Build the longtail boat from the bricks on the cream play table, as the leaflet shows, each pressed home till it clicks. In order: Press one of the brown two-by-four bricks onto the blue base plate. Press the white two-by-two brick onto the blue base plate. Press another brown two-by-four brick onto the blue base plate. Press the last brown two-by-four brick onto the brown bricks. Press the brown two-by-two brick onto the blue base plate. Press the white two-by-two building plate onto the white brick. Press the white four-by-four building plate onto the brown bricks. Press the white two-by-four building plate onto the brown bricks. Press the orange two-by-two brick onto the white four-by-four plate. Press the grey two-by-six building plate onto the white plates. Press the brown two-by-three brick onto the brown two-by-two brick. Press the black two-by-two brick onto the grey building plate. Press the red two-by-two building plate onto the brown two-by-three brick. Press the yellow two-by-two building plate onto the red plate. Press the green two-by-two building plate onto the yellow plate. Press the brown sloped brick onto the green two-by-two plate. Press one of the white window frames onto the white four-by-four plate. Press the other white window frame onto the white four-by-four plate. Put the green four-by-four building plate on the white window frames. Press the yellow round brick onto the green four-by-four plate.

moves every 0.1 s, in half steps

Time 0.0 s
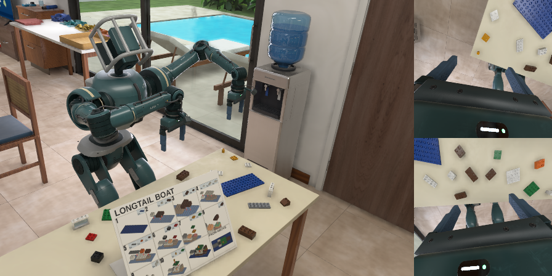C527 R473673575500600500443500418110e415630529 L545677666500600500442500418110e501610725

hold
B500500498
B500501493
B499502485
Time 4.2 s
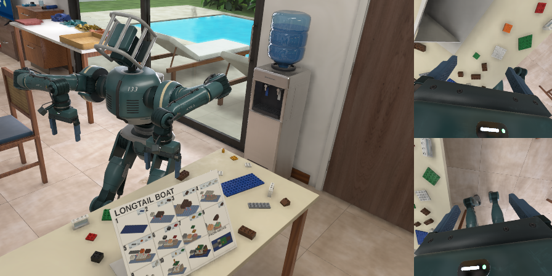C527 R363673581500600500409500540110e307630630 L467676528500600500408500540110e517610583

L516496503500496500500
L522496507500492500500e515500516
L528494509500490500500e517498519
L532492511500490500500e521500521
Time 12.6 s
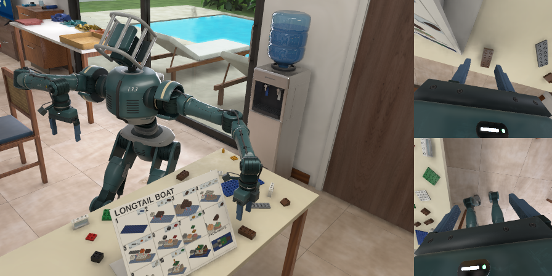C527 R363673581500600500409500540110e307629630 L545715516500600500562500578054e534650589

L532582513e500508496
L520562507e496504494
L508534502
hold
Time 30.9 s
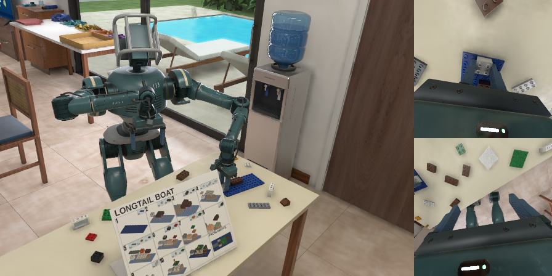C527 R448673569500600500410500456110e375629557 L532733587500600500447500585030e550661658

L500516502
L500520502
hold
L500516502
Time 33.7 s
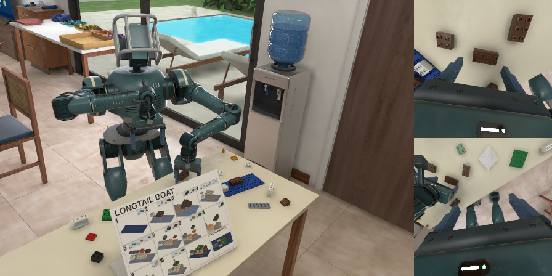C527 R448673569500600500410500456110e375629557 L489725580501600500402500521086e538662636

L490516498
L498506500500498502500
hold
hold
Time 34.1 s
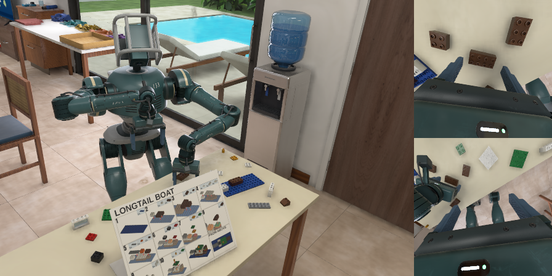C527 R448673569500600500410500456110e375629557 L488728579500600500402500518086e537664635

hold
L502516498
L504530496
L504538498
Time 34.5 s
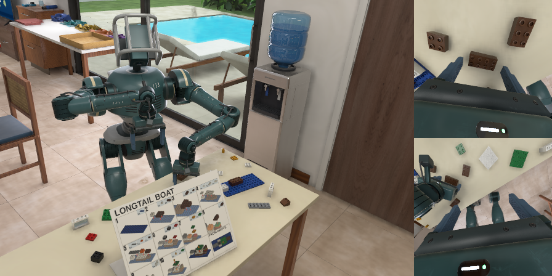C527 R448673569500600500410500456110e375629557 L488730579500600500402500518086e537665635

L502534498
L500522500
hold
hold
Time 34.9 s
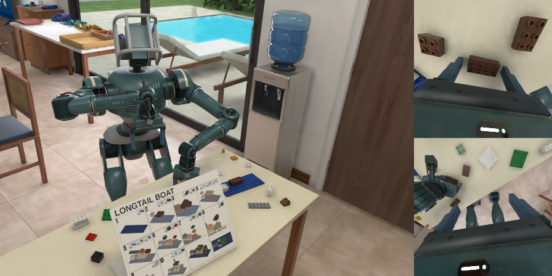C527 R448673569500600500410500456110e375629557 L488736579500600500402500518086e536668635

L500498500500500500460
L500500500500500500460
L500500500500500500462
hold
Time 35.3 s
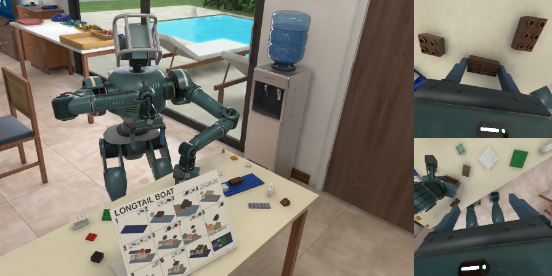C527 R448673569500600500410500456110e375629557 L488735579500600500402500518064e536668635

hold
hold
hold
hold
L500476498
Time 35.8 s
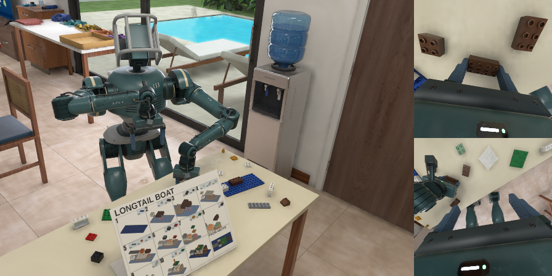C527 R448673569500600500410500456110e375629557 L488735579500600500402500518062e536668635

L502452500
L516444503500494500500
L536454509500488500500e523470519
L567472516500478500500
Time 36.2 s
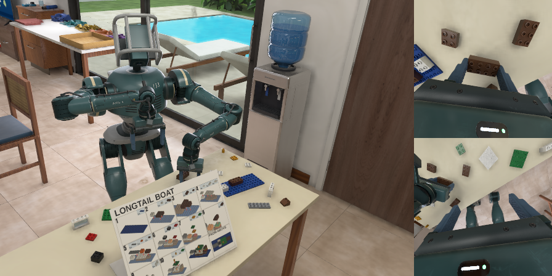C527 R448673569500600500410500456110e375629557 L494724580500600500401500512062e539663638

L591488523500470500500
L605496529500464500500
L607498529500464500500
L607498527500464500500
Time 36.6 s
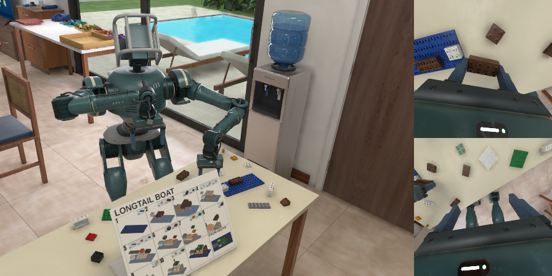C527 R448673569500600500410500456110e375629557 L516723585500600499401499486062e548661651

L609498526502464500500e524488555
L609498526502464498500e520486551
L607496527500464498500e518486551
L601496527500466500500
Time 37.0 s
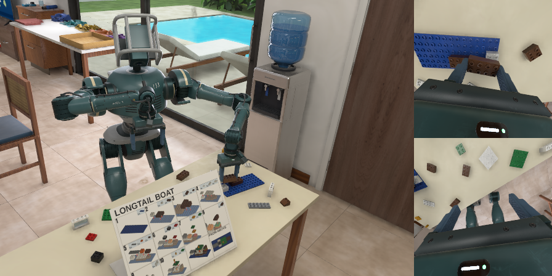C527 R448674569500600500410500456110e375630557 L539723591500600500409500460062e552658663

L589500523500470500500
L560510514500478498500
L534520509500488498500
L514516504
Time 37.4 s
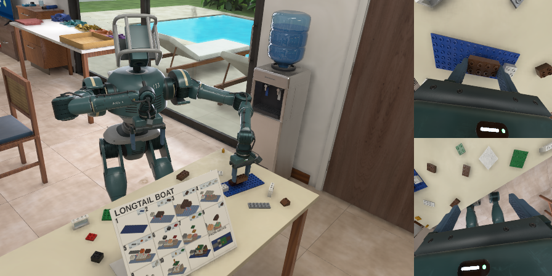C527 R448673569500600500410500456110e375630557 L550725594500600500415500448062e553658668

L504506502
hold
hold
hold
L500512498
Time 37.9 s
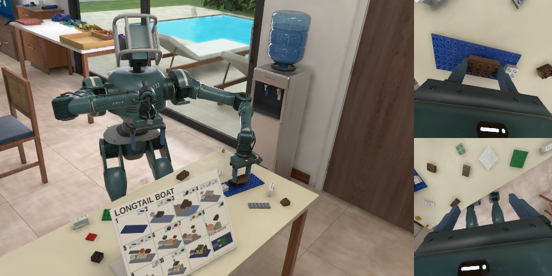C527 R448673569500600500410500456110e375630557 L551726594500600500415500448062e553659668

L500526498
L500534500500498500500
L500532502
L500522502
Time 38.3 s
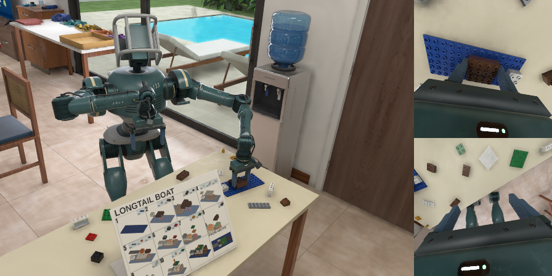C527 R448673569500600500410500456110e375630557 L551732594500600500415500447062e553661667

L498510502
hold
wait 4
L500508500
L500514500
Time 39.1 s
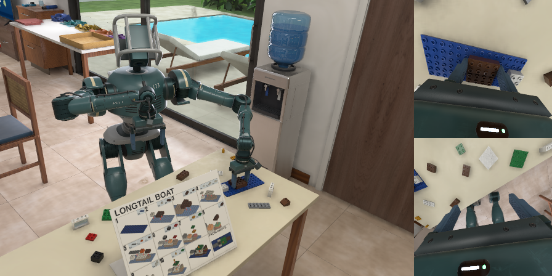C527 R448673569500600500410500456110e375630557 L551733594500600500415500447062e553662667

L500520500
L500526500
hold
hold
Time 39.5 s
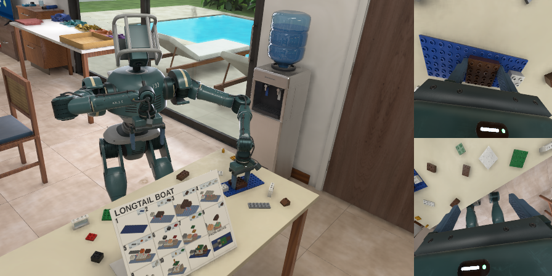C527 R448673570500600500410500456110e375630557 L551734594500600500415500447062e553662667

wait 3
L500510500
L500502500500500500511
L500500500
hold
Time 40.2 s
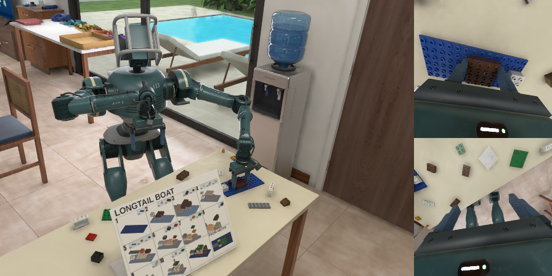C527 R448673569500600500410500456110e375630557 L551734594500600500415500447062e553662668

hold
hold
hold
hold
hold
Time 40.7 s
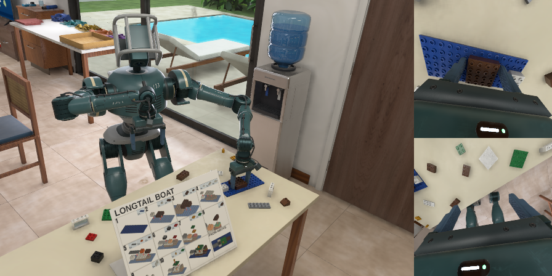C527 R448673569500600500410500456110e375630557 L551734594500600500415500447073e553662668

L500478500
L496458500500500500513
L484452505500498500500e504478506
L466460511500494500500e504480508
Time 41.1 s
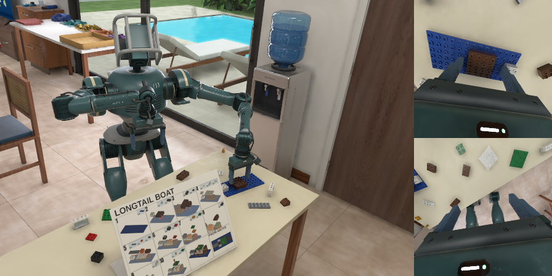C527 R448673569500600500410500456110e375629557 L549727594500600500415500447084e553659669

L438476516500488500500e504486512
L417494523500484500500
L405500525502482500500
L403502527502482502500
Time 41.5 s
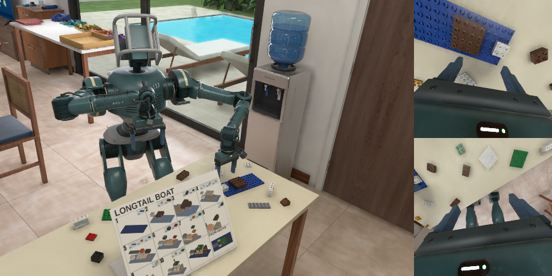C527 R448673569500600500410500456110e375630557 L533724599501600500422500438086e554658670

L399502525500482502500
L401502525500482500500
L401500527500482500500
L399502527500482500500
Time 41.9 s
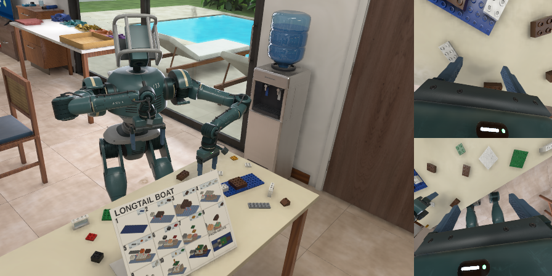C527 R448673569500600500410500456110e375630557 L509724606501600500432500427086e553661667

L399502525500482502500
L401502525500482502500
L411500525500482500500e480514451
L419502523500484500500
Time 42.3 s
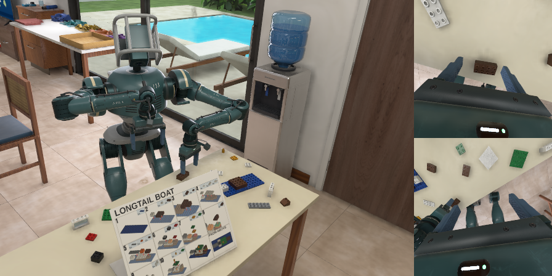C527 R448673569500600500410500456110e375629557 L489724611501600499442500419086e549665658

L444512514500490500500
L468522509502494502500
L488516504
hold
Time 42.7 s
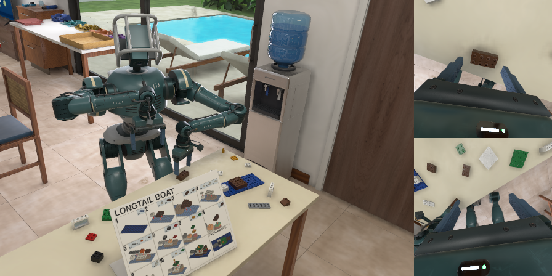C527 R448673569500600500410500456110e375629557 L483728613500600500445500416086e546668653

hold
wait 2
L502516496
L504530494
L502538498
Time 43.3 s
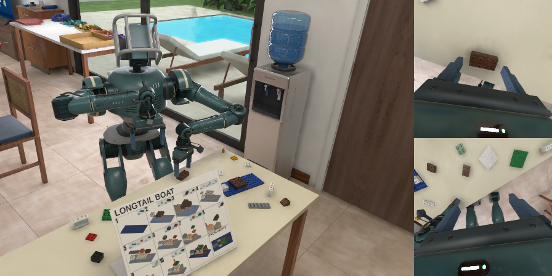C527 R448673569500600500410500456110e375629557 L483730612500600500445500416086e546670653

L500534500
L500520500
hold
hold
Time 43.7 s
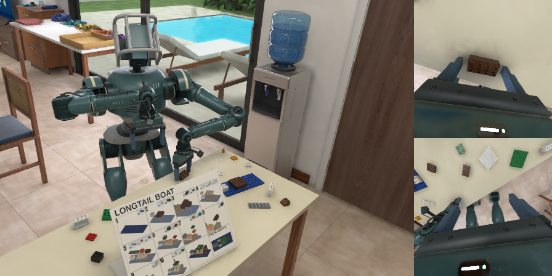C527 R448673569500600500410500456110e375629557 L483735612500600500445500416086e545672653

L500500500498500500460
L500500500498500500460
L500502500500500500464
hold
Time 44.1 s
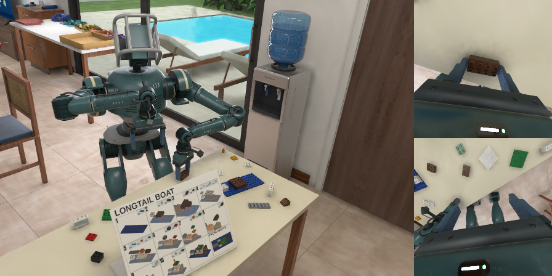C527 R448673569500600500410500456110e375629557 L483735612500600499445499416063e546672654

L500500500
hold
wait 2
L500476500
L502452500
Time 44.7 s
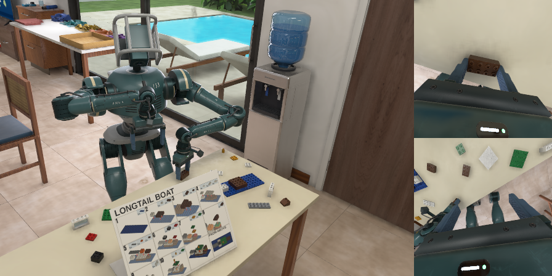C527 R448673569500600500410500456110e375629557 L483734612500600500445500416062e546671653

L516444497500494500500
L536456497500484500500
L566474494500472500500e521472543
L590490491500462500500e526472561
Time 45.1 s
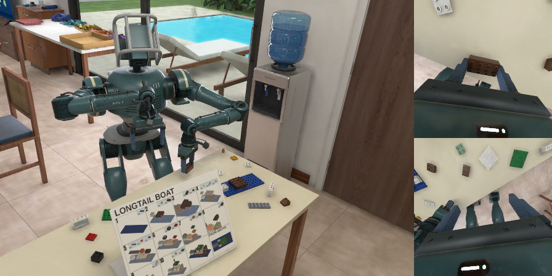C527 R448673569500600500410500456110e375629557 L489725612500600500452499412062e549665659

L608496489500454500500
L612498488500452500500
L612498488500452498500
L614498488500450498500
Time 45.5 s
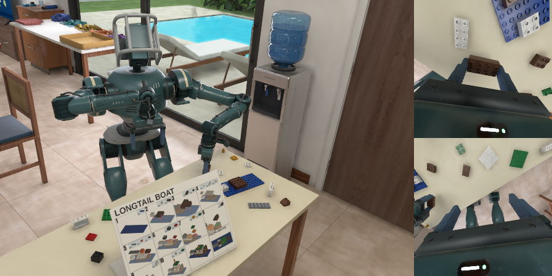C527 R448673569500600500410500456110e375629557 L514724609500600500488500401062e554661672

L612498488500450500500
L614498488500452500500
L614498488500452498500
L612498488500452498500e502488510
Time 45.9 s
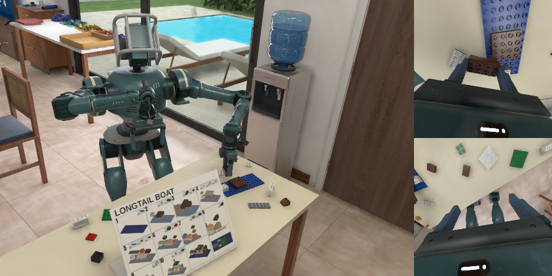C527 R448673569500600500410500456110e375629557 L539723606500600500525500403062e555660679

L602498491500456498500
L586498491500462498500
L560510494500474500500
L534520497500486500500
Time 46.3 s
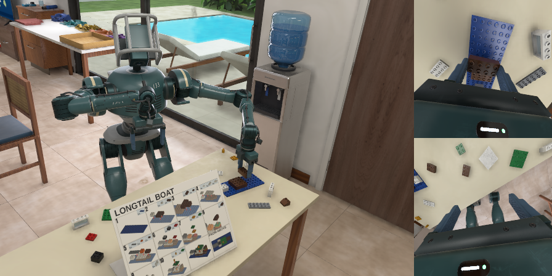C527 R448673569500600500410500456110e375629557 L557724604499600500551500414062e555659678

L514516498500494498500
hold
hold
hold
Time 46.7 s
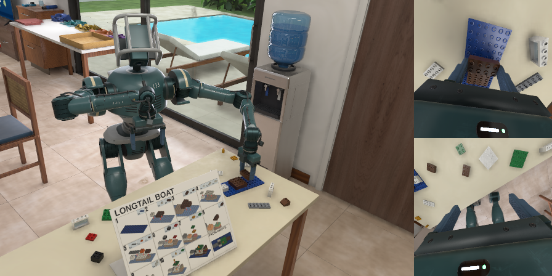C527 R448673569500600500410500456110e375629557 L559726604500600500553500415062e555659678

hold
L498514500498500500500
L498526502
L500532502
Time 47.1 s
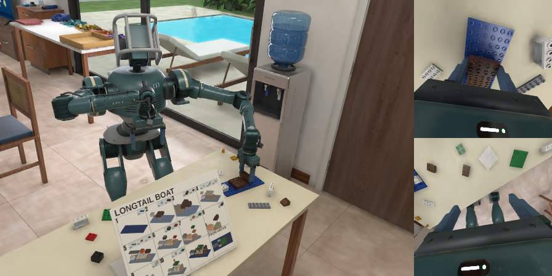C527 R448673569500600500410500456110e375629557 L559729604500600499553499415062e554660678

L500530500
L498522498
L498510498
hold
hold
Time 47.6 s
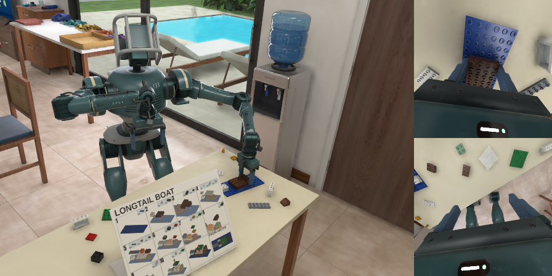C527 R448673569500600500410500456110e375629557 L558733604500600499553499415062e554662678

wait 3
L500508500
L500514500
L500520500
L500526500
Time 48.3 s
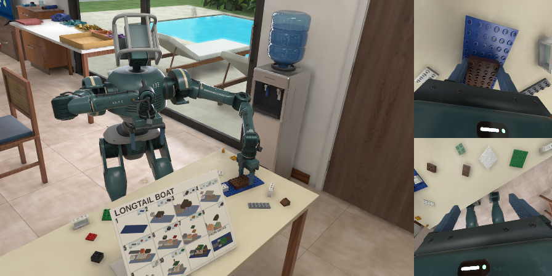C527 R448673569500600500410500456110e375629557 L558734604500600499553499415062e554662677

L500526500
hold
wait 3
L500510500
L500502500500500500511
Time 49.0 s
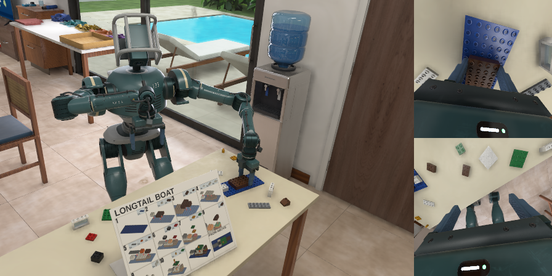C527 R448673569500600500410500456110e375629557 L558734604500600499553499415062e554662677

L500500500
hold
L500498500
hold
hold
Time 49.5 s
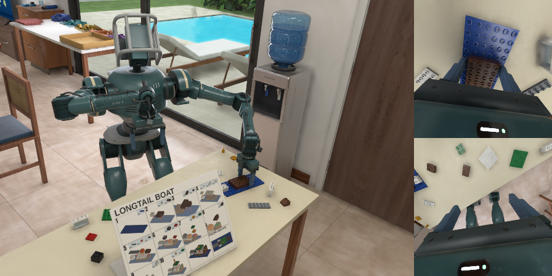C527 R448673569500600500410500456110e375629557 L558734604500600499553499415073e554662677

L500478500
L498456498500502500481
L488450490500506500500
L473460479500512500500e501484484
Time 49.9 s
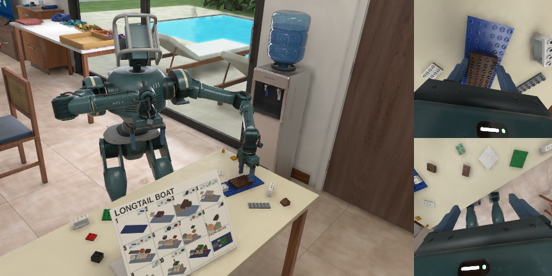C527 R448673569500600500410500456110e375629557 L557727603500600499551499414060e554660678

L451478464500522500500
L432494448500532500500
L420502439500538500500
L418502437502538500500
